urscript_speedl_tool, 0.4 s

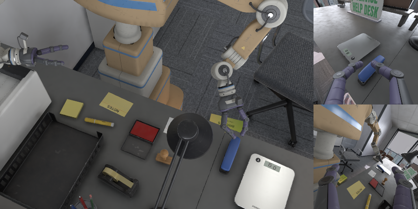R -354 912 793, 99 7 11, 13 -43 -89, 126, tips 0 -74 146, 0 74 147. L 289 1057 541, 27 57 -78, -93 -4 -36, 17, tips 0 20 146, 0 -14 147. Camera 1181, -1 85 53, 100 1 0

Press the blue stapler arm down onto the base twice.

speedl(in_tool([0.000, 0.000, 0.000, 0.00, 0.00, 0.00]), a=5) # right
rq_move(0) # right
set_thumb([0.000, 0.000, 0.000]) # right
set_index([0.000, 0.000, 0.000]) # right
speedl(in_tool([-0.025, -0.001, 0.023, 0.15, -0.03, 0.00]), a=5) # left
rq_move(254) # left
set_thumb([0.000, -0.010, -0.001]) # left
set_index([0.000, 0.001, 0.000]) # left
